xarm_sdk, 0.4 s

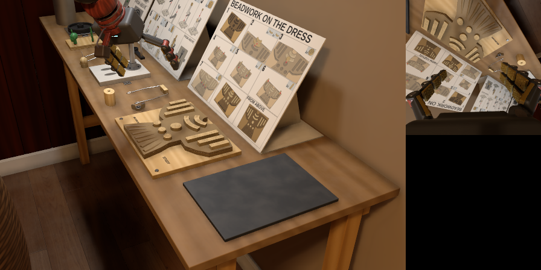R 613 52 177, 57 5 -82, -35 92 -19, 132. Camera -22 -696 579, 63 58 -52, 67 -74 0
arm.set_servo_cartesian([612.6, 51.9, 177.1, -167.1, 32.5, -151.9])
arm.set_gripper_position(850)

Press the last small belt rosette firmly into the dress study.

finish()
